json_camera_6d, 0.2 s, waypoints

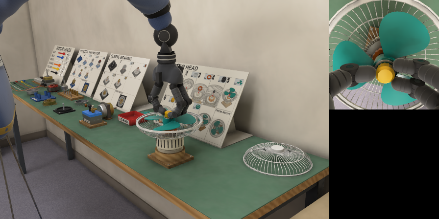R 14 19 1106, 4 96 29, 76 16 -63, 22, tips 0 -23 159, 15 22 160, -15 22 160. Base. Camera 490, -4 -96 -28
{"arm": {"position": [0.014, 0.019, 1.106], "rotation": [0.648, -0.242, 0.722, 0.761, 0.157, -0.630], "gripper": 0.022, "thumb": [0.000, -0.023, 0.159], "index": [0.015, 0.022, 0.160], "middle": [-0.015, 0.022, 0.160]}, "base": [0.000, 0.000, 0.000]}

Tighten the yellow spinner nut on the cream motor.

{"arm": {"position": [0.014, 0.020, 1.104], "rotation": [0.619, -0.247, 0.746, 0.785, 0.149, -0.602], "gripper": 0.018, "thumb": [0.000, -0.025, 0.159], "index": [0.015, 0.017, 0.160], "middle": [-0.015, 0.017, 0.160]}, "base": [0.000, 0.000, 0.000]}
